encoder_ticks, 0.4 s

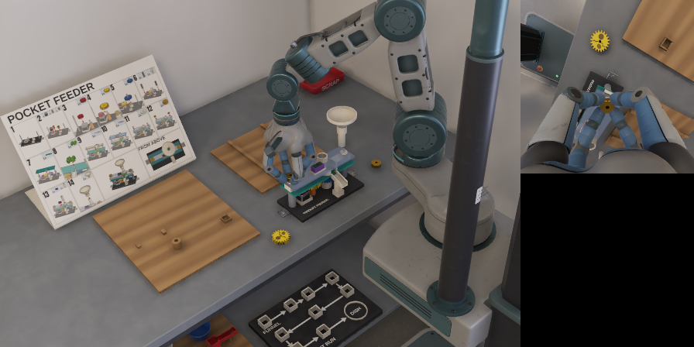R joints 16 -57 4 128 0 48 59, 438 143 108, 0 0 -100, 95 -31 0, 19, tips 0 -19 156, 19 0 156, 0 19 156, -19 0 156. Torso joints 563. Base. Camera -590 934 1148, 65 -44 -62, -61 -79 -8
2232,1400,2093,3506,2047,2596,2720,19,0,-19,156,19,0,156,0,19,156,-19,0,156,563,0,0,2048

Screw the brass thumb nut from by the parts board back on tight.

2200,1445,2079,3526,2043,2589,3292,4,0,-9,152,3,0,148,0,2,147,-2,0,148,563,0,0,2048
